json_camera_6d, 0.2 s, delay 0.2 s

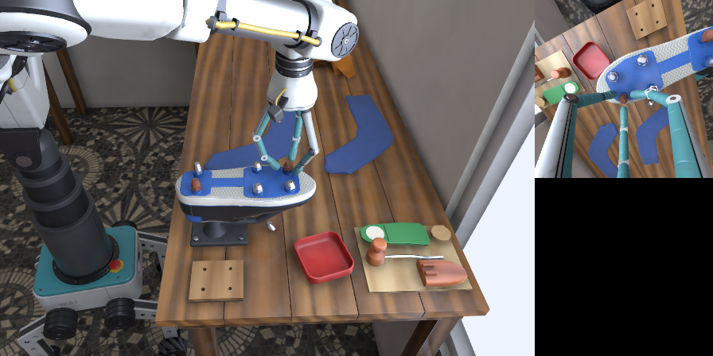R 40 -28 801, -1 72 70, -63 -55 55, 30, tips 0 -22 199, 18 11 199, -18 11 199. Base. Camera 710, 1 -72 -70
{"arm": {"position": [0.040, -0.028, 0.801], "rotation": [-0.779, 0.432, -0.454, -0.626, -0.549, 0.553], "gripper": 0.030, "thumb": [0.000, -0.022, 0.199], "index": [0.018, 0.011, 0.199], "middle": [-0.018, 0.011, 0.199]}, "base": [0.000, 0.000, 0.000]}

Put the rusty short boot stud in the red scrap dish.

{"arm": {"position": [0.040, -0.028, 0.801], "rotation": [-0.976, -0.159, 0.150, 0.219, -0.679, 0.701], "gripper": 0.026, "thumb": [0.000, -0.018, 0.199], "index": [0.016, 0.009, 0.199], "middle": [-0.015, 0.009, 0.199]}, "base": [0.000, 0.000, 0.000]}
